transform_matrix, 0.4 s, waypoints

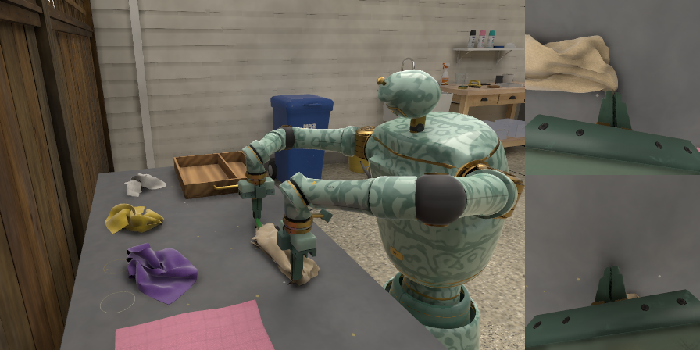R 537 -251 27, -1 0 -100, -100 -1 1, 1. L 559 117 41, 0 0 -100, 1 100 0, 2. Base. Camera 886 816 563, -31 -89 -33, -94 33 0
right matrix: 0.008 -1.000 -0.007 0.537 -1.000 -0.008 0.002 -0.251 -0.003 0.007 -1.000 0.027; gripper: 0.001
left matrix: -1.000 0.011 0.001 0.559 0.011 1.000 0.005 0.117 -0.001 0.005 -1.000 0.041; gripper: 0.002
base: 0.000 0.000 0.000

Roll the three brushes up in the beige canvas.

right matrix: -0.055 -0.998 -0.003 0.541 -0.998 0.055 0.003 -0.247 -0.003 0.003 -1.000 0.024; gripper: 0.030
left matrix: -1.000 0.011 0.003 0.559 0.011 1.000 0.005 0.117 -0.002 0.005 -1.000 0.041; gripper: 0.003
